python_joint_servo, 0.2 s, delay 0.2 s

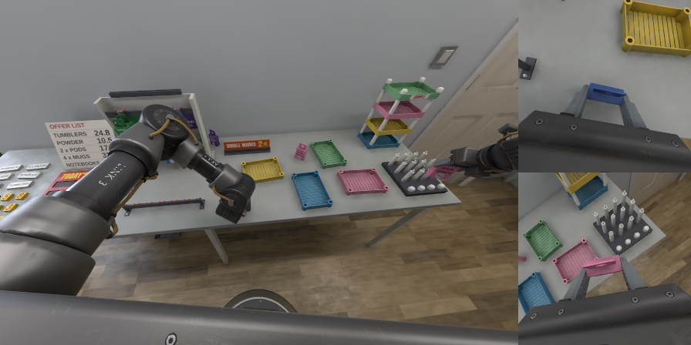R joints 106 78 -106 97 -60 -15 -60, 560 -603 270, 56 -14 -82, -26 -97 -1, 53. L joints 87 2 -131 110 -69 -49 29, 502 117 58, 58 6 -81, 11 -99 0, 54. Torso joints 779. Base. Camera 128 5 691, 65 4 -76, 6 -100 0
right.servo_j([1.857, 1.364, -1.847, 1.687, -1.040, -0.265, -1.048])
right.gripper.move(0.053)
left.servo_j([1.522, 0.042, -2.278, 1.928, -1.206, -0.847, 0.511])
left.gripper.move(0.054)
torso.move(0.779)
base.move(0.000, 0.000, 0.000)

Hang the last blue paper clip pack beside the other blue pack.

right.gripper.move(0.051)
left.servo_j([1.533, 0.043, -2.274, 1.941, -1.217, -0.840, 0.522])
left.gripper.move(0.051)
